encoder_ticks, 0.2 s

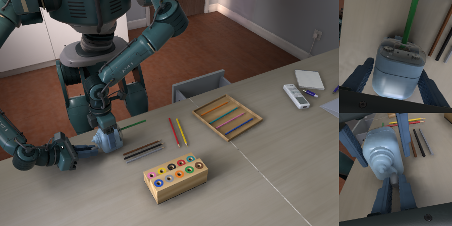R joints 42 45 -73 72 -42 63 -109, 414 -138 29, -15 90 -41, 99 16 -1, 13. L joints 87 -7 -121 79 92 -60 6, 392 -81 48, 1 1 -100, 99 16 1, 72. Torso joints 407. Base. Camera 1124 -171 762, -70 31 -65, 40 92 0
2521,2564,1213,2873,1569,2761,809,13,3040,1967,672,2951,3100,1363,2119,72,407,0,0,2048

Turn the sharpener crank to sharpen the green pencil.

2520,2564,1212,2873,1567,2758,811,12,3041,1967,672,2953,3098,1364,2120,73,407,0,0,2048
